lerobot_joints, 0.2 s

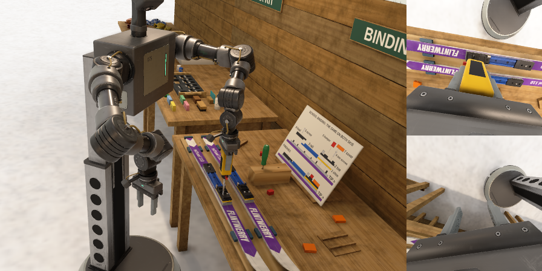R joints 77 56 -121 135 -63 -34 -90, 280 -340 953, 0 0 -100, -95 31 0, 58. L joints 94 -9 -115 84 -66 7 37, 476 -37 1036, 0 1 -100, -55 83 1, 42. Torso joints 915. Base. Camera 840 -1385 1836, -30 85 -44, 93 37 8
{"right_j1.pos": 76.9, "right_j2.pos": 56.0, "right_j3.pos": -121.3, "right_j4.pos": 134.8, "right_j5.pos": -62.6, "right_j6.pos": -34.0, "right_j7.pos": -89.6, "right_grip.pos": 53, "left_j1.pos": 94.3, "left_j2.pos": -9.1, "left_j3.pos": -115.0, "left_j4.pos": 84.0, "left_j5.pos": -65.5, "left_j6.pos": 6.8, "left_j7.pos": 37.0, "left_grip.pos": 38, "t1.pos": 915.1, "forward.pos": 0.0, "left.pos": 0.0, "turn_left.pos": 0.0}

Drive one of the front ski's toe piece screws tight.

{"right_j1.pos": 77.0, "right_j2.pos": 56.0, "right_j3.pos": -121.3, "right_j4.pos": 134.6, "right_j5.pos": -62.6, "right_j6.pos": -33.6, "right_j7.pos": -89.9, "right_grip.pos": 53, "left_j1.pos": 93.5, "left_j2.pos": -9.0, "left_j3.pos": -115.5, "left_j4.pos": 83.5, "left_j5.pos": -64.6, "left_j6.pos": 6.5, "left_j7.pos": 35.5, "left_grip.pos": 29, "t1.pos": 914.4, "forward.pos": 0.1, "left.pos": 0.0, "turn_left.pos": 0.0}
